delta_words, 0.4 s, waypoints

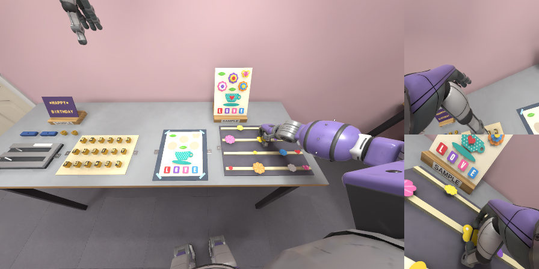R 319 586 429, 0 100 0, -1 0 100, 19, tips 16 21 107, 17 68 107, 7 43 72, -10 40 64. L -285 104 417, 0 100 0, 20 0 -98, 96, tips 15 12 123, 21 -106 124, 4 -106 125, -13 -107 122. Base. Head -11 52. Camera 595, 0 78 62, 100 0 0

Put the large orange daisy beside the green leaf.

R left 24 up 29 away 3 tipaway 0 close 16t500502499i501496499m500500495r500500497 L up 1 near 1 B500500500
